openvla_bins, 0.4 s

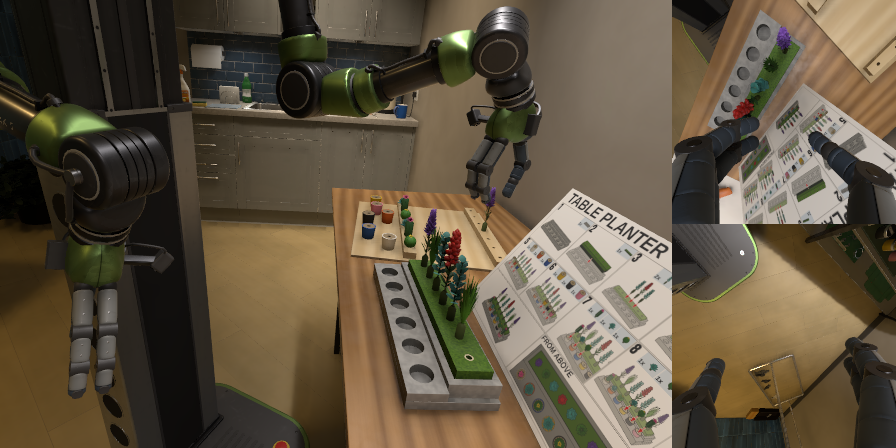R -301 153 441, -15 99 5, 63 14 -76, 126, tips 0 -75 146, 12 74 147, -12 74 147. L 277 -58 642, -8 92 38, 87 -12 48, 53, tips 0 36 146, 12 -35 146, -12 -35 147. Base. Camera 453, 6 -92 -40

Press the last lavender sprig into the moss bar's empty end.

128 128 128 128 128 128 255 128 128 128 128 128 128 128 128 128 160 101 193 131 118 122 108 128 128 128 128 128 128 128 128 128 128 128 128
